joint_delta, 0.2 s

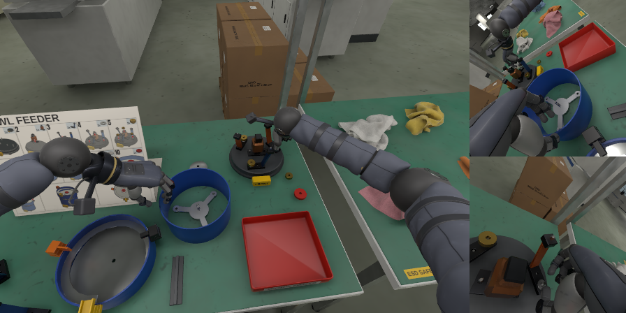R joints 57 33 -65 81 29 -76 68, 663 -223 885, 0 0 -100, 93 -38 0, 10, tips 17 28 105, 18 63 107, 6 43 73, -10 40 65, -21 39 59. L joints 57 61 -66 119 87 -58 -21, 435 157 955, 0 0 -100, -30 96 0, 26, tips 15 -26 124, 24 -67 125, 6 -67 125, -10 -40 66, -21 -39 60. Torso joints 729. Base. Head -6 48. Camera 129 -9 1438, 67 -7 -74, -11 -99 0

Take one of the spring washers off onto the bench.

R489496497489490514504496t500501500i500499500r500500499l500500500 L500500500500500500500499t500500500i500500500m499500500r500500500l501500499 B500500500 E500500
